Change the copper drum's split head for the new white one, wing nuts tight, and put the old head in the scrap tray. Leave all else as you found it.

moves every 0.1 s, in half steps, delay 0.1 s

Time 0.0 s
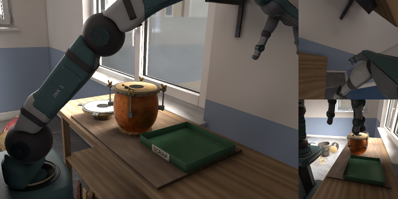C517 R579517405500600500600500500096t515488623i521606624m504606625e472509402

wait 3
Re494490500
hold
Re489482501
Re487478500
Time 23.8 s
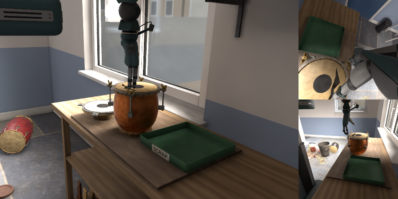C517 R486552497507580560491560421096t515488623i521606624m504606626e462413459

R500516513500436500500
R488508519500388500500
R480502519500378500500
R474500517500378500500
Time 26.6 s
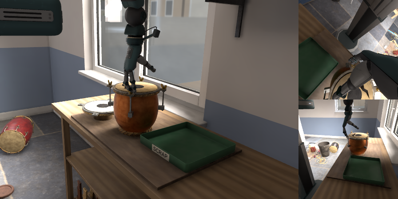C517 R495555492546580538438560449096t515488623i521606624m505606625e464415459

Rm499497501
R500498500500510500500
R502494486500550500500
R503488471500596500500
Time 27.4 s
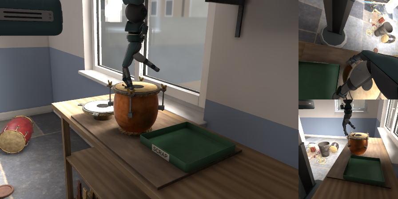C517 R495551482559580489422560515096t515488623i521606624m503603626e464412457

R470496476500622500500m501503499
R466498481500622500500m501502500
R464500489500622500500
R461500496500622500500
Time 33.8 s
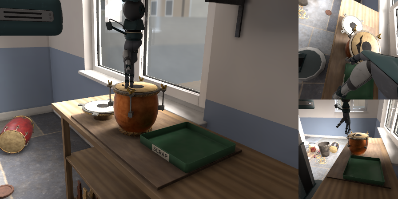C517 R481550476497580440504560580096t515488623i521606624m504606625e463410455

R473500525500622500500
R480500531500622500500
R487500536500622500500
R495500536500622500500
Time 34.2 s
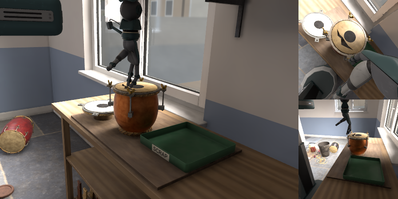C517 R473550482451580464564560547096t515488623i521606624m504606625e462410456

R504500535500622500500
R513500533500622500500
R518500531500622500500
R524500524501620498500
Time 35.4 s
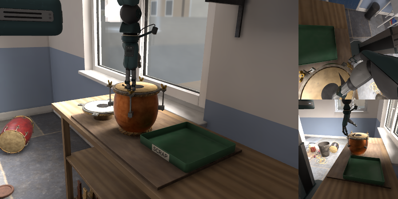C517 R488554497506580560491560421096t515488623i521606624m504606625e463414460

R483504520500386500500
R475500520500384500500
R469500518502384499500
R467500506502384499500m502498501
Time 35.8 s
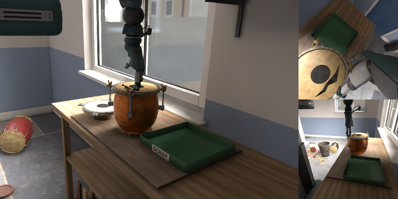C517 R482554500465580549545560434096t515488623i521606624m502608624e463415460

R466500496500384500500
R467500484500384500500m503496502
R470500476500384500500m503495502
R476500470500384500500m502494502
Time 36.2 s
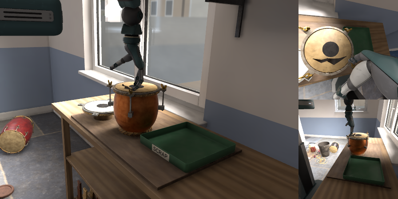C517 R475554497440580507579560490096t515488623i521606624m503610625e462415461

R481500465500384500500
R491500462500384500500m501494501
R499500462500384500500
R510500461500384500500m499500499
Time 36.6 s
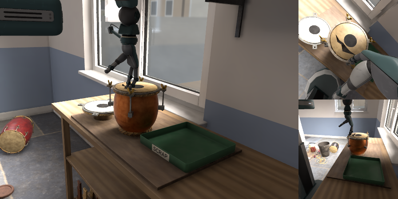C517 R472555488459580456554560559096t515488623i521606624m505604626e461414461

R518500464500386500500m499503499
R525500468500386500500
R531500474500384500500
R535500481500384500500
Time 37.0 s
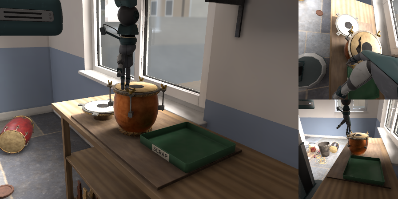C517 R476555480500580440501560580096t515488623i521606624m505606625e461414460

R539500489500386500500
R540498498500386500500
R540498506498384499500
R539500516498384499500
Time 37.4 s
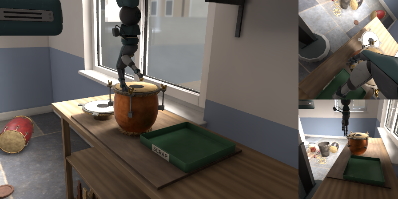C517 R486554479545580460441560554096t515488623i521606624m505606625e463414459

R532500518500398500500
R512492508500460500500
R492482493500526500500
R483472488500554500500
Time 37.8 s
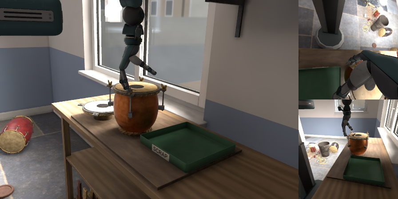C517 R493554483560580493421560509096t515488623i521606624m505606625e464414458

R482466490500550500500
R491476495500530500500
R499490498500512500500
R501500498
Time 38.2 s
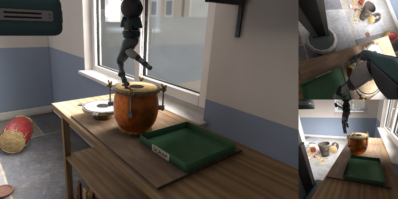C517 R489548480555580475428560534096t515488623i521606624m505606625e461409456

hold
R495500503500508500500
R476494518500544500500
R451490535500586500500
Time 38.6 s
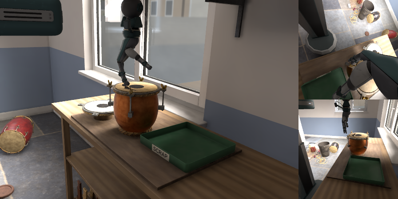C517 R489548480554580473429560537096t515488623i521606624m505606625e461409456

R437490550500608500500
R433492555500612500500
R435494562500612500500
R435496568500612500500
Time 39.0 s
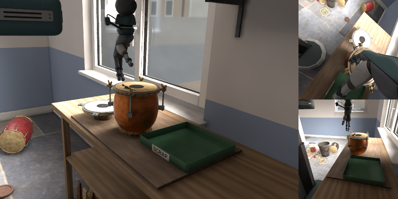C517 R476546488524580445469560573096t515488623i521606624m505606625e455410460

R435500574500612500500
R437504581500614500500
R442510587500614500500
R450512589500614500500
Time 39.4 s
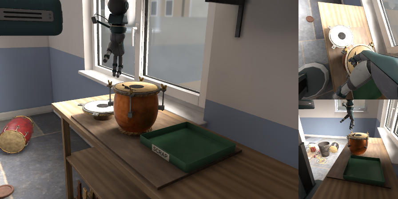C517 R461546504476580444532561573096t515488623i521606624m505606625e449413466

R455514593502614499500
R462514589502608499500
R476508557500570500500
R491502522500528500500
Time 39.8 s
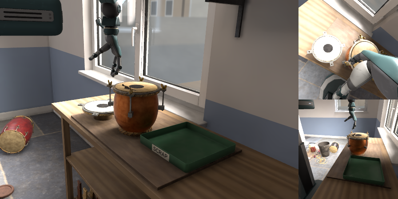C517 R450549524443580479575560527096t515488623i521606624m505606625e444419472

hold
R503500497
hold
hold
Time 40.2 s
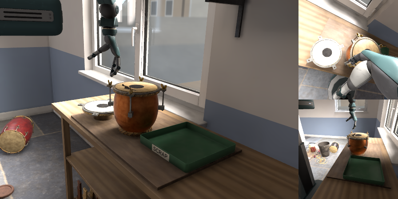C517 R449549527441580486578560518096t515488623i521606624m505606625e443420473

R500516500
R500532500
R500532500
R499522498502492501500
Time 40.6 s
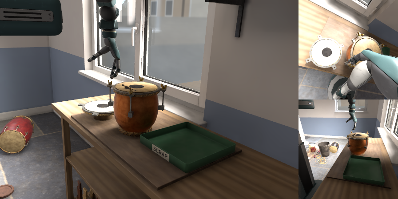C517 R449552527441580486578560518096t515488623i521606624m505606625e443423474

R493510488502452501500
R489504476500408500500
R490500465500384500500
R495500461500380500500
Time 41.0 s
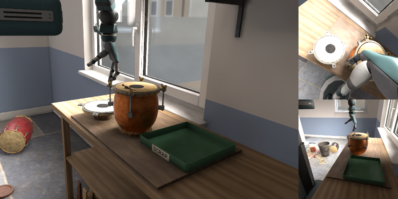C517 R448555524449580468567560543096t515488623i521606624m505606625e443425476

R505500458500378500500m500498500
R514500456500380500500
R526500464498380499500
R534500473498380499500m500496501
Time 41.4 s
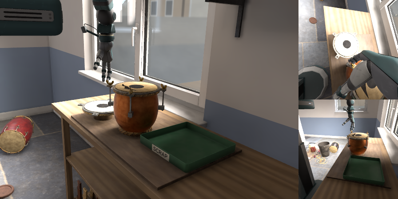C517 R450555515492580441510559580096t515488623i521606624m504609624e442423475

R540500485498380499500m500495501
R544500493498378499500m501495502
R543500503498378499500m501495502
R542498513500380500500m501495502
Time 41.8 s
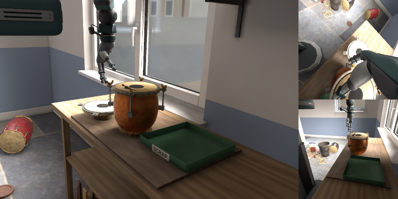C517 R460556512541580456446560559096t515488623i521606624m504608625e443422474

R537500522500380500500m500495501
R533500529500380500500
R524500537500380500500m500495500
R519500541500380500500
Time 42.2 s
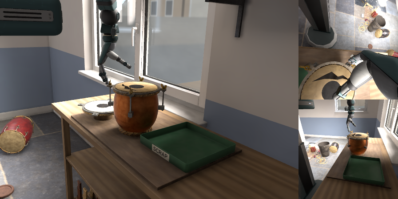C517 R469555519559580510421560487096t515488623i521606624m505607626e445423474

R507498544500380500500m499495500
R500498542500388500500
R497498529502428501500
hold
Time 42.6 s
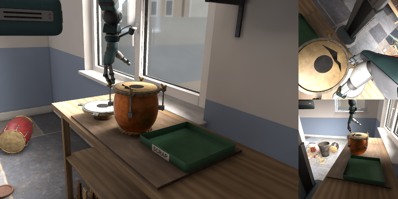C517 R469555529533580549455560433096t515488623i521606624m505606625e446425475

R499500504502496501500m499496501
R499500502
hold
R502498499500510500500
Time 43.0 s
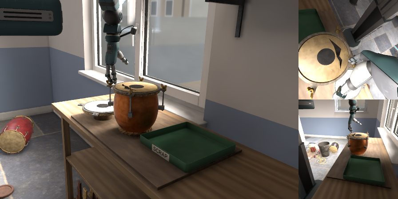C517 R469555529530580552459560431096t515488623i521606624m505606625e446425475

R506492487500550500500m498496501
R512486474502596501500
R509482465502620499500
R503482463500624500500
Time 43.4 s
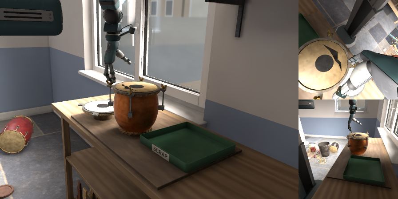C517 R471554526546580539439560448096t515488623i521606624m504606625e446423474

R495486463500624500500
R486492462500624500500m501501500
R479496466500624500500m501503499
R473498471500622500500
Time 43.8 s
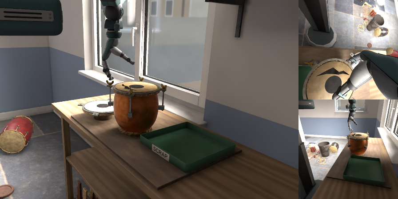C517 R470551517559580489422560516096t515488623i521606624m503603626e446420472

R467500477500622500500m501502499
R463500484500622500500
R462500495500622500500
R462500501500622500500
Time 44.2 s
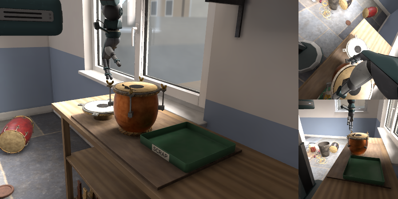C517 R463551510528580447462560571096t515488623i521606624m504606625e446419471

R464500510500622500500
R466500517500622500500
R470500522500622500500
R477500528500622500500
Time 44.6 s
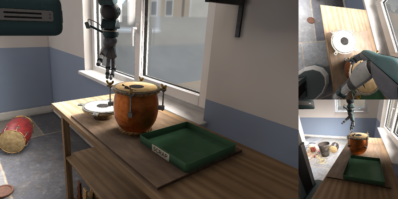C517 R453551512477580445531560574096t515488623i521606624m504606625e445418471

R486500533500622500500
R493500536500622500500
R500500534500622500500
R506500533500622500500
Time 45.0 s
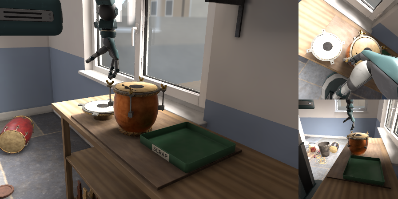C517 R448551520442580483577560522096t515488623i521606624m504606625e443418472

R516498530500622500500
R521498525500622500500
R529500521500622500500
R533502514500622500500
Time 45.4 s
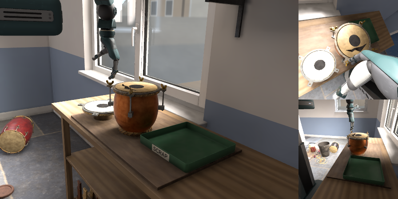C517 R451551528450580534566560455096t515488623i521606624m504606625e442419472

R536512505500622500500
R534520500500606500500
R515522505500524500500
R495516511500434500500
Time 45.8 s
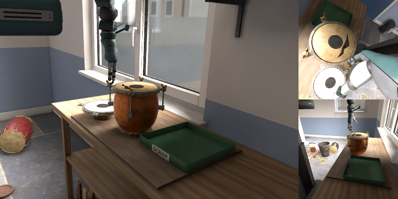C517 R460553531492580559510560421096t515488623i521606624m504606625e443421474

R481508513502386501500
R475502513502378501500
R470500510502378501500
R465500506502378501500m501499501
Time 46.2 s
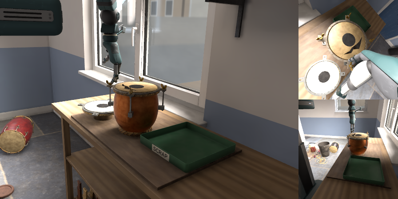C517 R455555533454580538561560449096t515488623i521606624m503608624e444424475

R466500494502378501500
R469500480502378501500m502496502
R476500470500378500500
R481500465500378500500m502494502
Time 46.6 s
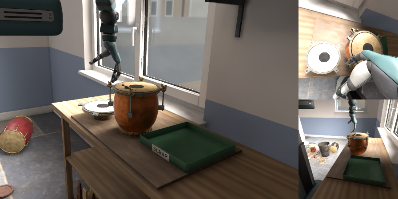C517 R448555528441580489578560515096t515488623i521606624m503610625e443425476

R491500462500376500500m502494501
R498500460500378500500m502494501
R508500461500378500500m501494501
R516500461500378500500
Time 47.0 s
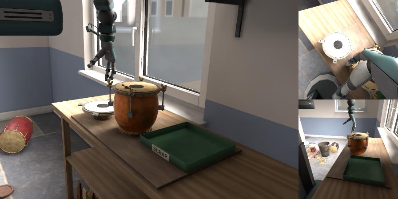C517 R448555519471580447538560570096t515488623i521606624m505607625e442423475

R527500466500378500500
R533498475500378500500
R537498482498378499500
R541500490498378499500m500495500
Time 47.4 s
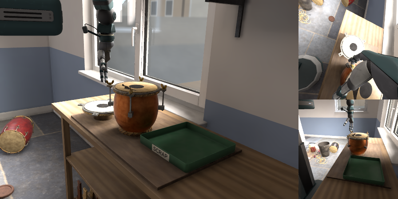C517 R454555513517580443478560577096t515488623i521606624m505606626e442422474

R544500501498378499500
R543500509500378500500
R538498518500378500500
R534498527500378500500m499497500
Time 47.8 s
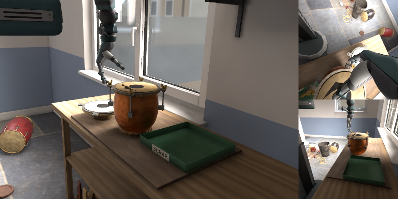C517 R464555514556580477426560531096t515488623i521606624m505605625e444422474

R527500535500378500500
R519500541500380500500m498497500
R509500545500380500500m498497501
R501498544502386501500
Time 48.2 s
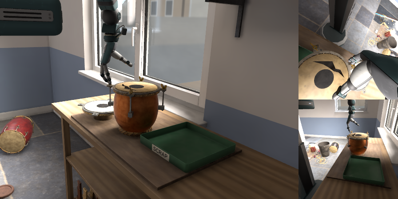C517 R469555523553580528429560462096t515488623i521606624m505606625e445423474

R499498529502426501500
R500500515
hold
R499500502
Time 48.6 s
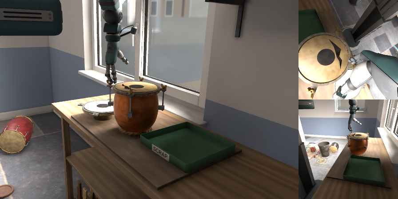C517 R469555529531580551459560431096t515488623i521606624m504607625e446424475

Rm499496501
R501498498502508501500
R506494487502550501500
R512488474500596500500
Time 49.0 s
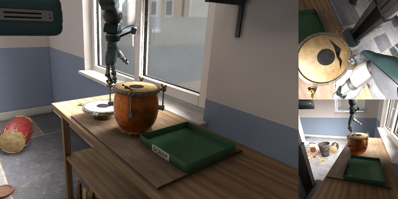C517 R469555529531580551458560432096t515488623i521606624m504606625e446424475

R508482467500618500500
R503480463500624500500
R495486463500624500500m499498500
R486490462500622500500m500501500
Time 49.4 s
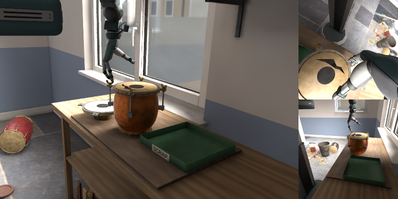C517 R471552522558580515423560480096t515488623i521606624m503604626e446422473

R479496466500622500500m501503499
R473498471500622500500
R467500477500622500500
R465500485500622500500
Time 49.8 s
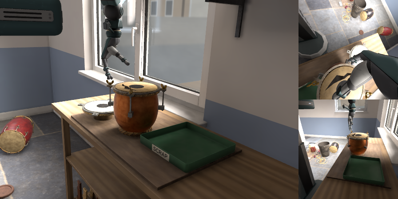C517 R466551512544580459442560555096t515488623i521606624m504606625e446419471

R462500495500622500500
R462500501500622500500
R464500510500622500500
R466500517500622500500
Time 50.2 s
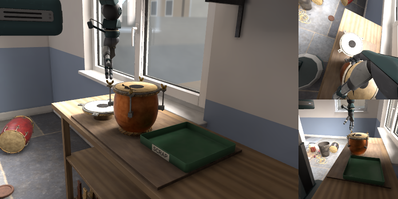C517 R458551510503580440496560580096t515488623i521606624m504606625e445418471

R472500523500622500500
R477500528500622500500
R486500533500622500500
R491500535500622500500
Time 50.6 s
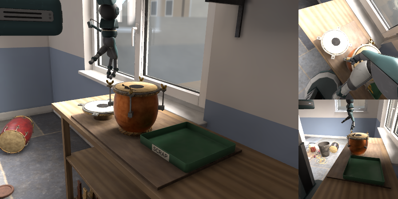C517 R449551515455580460559560553096t515488623i521606624m504606625e444418471

R500500534500622500500
R506500533500622500500
R516500530500622500500
R521500525500622500500
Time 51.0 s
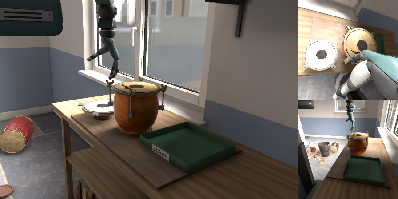C517 R449551524440580509579560487096t515488623i521606624m504606625e443418472

R529500521502622501500
R533502514502622501500
R536510505500622500500
R534520500500606500500
